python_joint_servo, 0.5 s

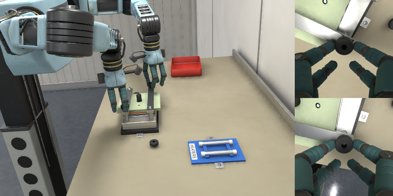R joints 101 48 -116 141 81 -73 166, 292 -134 101, 0 0 -100, 26 -96 0, 23, tips 19 -19 131, 19 20 131, -19 13 129, -19 -13 130. L joints 87 29 -98 108 -96 82 -165, 410 56 101, 0 0 -100, -44 90 0, 26, tips 19 21 131, 19 -21 131, -19 -19 131, -19 17 131. Torso joints 778. Base. Camera 459 -1001 530, -7 90 -42, 99 4 -9
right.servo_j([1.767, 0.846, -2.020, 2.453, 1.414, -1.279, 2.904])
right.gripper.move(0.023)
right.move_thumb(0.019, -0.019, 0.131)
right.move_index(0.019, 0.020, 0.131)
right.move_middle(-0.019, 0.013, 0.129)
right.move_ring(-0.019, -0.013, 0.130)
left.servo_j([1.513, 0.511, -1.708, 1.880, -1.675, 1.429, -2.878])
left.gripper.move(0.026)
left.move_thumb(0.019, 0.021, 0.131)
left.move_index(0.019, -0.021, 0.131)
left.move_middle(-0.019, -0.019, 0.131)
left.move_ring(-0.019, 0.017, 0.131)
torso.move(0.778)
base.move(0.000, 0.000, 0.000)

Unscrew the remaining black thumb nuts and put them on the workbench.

right.servo_j([1.810, 0.887, -2.064, 2.435, 1.433, -1.259, 1.959])
right.gripper.move(0.007)
right.move_thumb(0.019, -0.001, 0.125)
right.move_index(0.019, -0.005, 0.120)
right.move_middle(-0.019, -0.004, 0.122)
right.move_ring(-0.019, 0.004, 0.122)
left.servo_j([1.485, 0.558, -1.686, 1.954, -1.710, 1.453, -1.977])
left.gripper.move(0.007)
left.move_thumb(0.019, 0.003, 0.124)
left.move_index(0.019, 0.006, 0.120)
left.move_middle(-0.019, 0.003, 0.121)
left.move_ring(-0.019, -0.003, 0.121)
